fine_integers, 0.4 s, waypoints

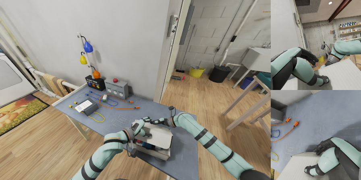R 468 -60 96, -14 97 -20, 52 -10 -85, 44, tips 12 11 105, 17 67 105, 4 68 105. L 372 -40 195, 21 -74 -64, -85 19 -50, 46, tips 16 -9 105, 18 -68 106, 3 -68 105. Base. Camera 122 9 645, 78 9 -62, 11 -99 -1
46824,-6024,9650,-16829,-5885,-2759,4371,1174,1115,10457,1737,6729,10527,369,6763,10482,37193,-3958,19490,14284,-22259,11822,4602,1567,-904,10466,1779,-6780,10554,340,-6754,10487,0,0,0

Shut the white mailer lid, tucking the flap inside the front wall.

46885,-6004,9600,-16823,-5874,-2745,4385,1207,1111,10454,1734,6699,10549,361,6751,10530,36181,-3728,15328,13637,-23009,14006,4366,1004,-1161,10468,1777,-6797,10555,341,-6828,10480,5,-2,0
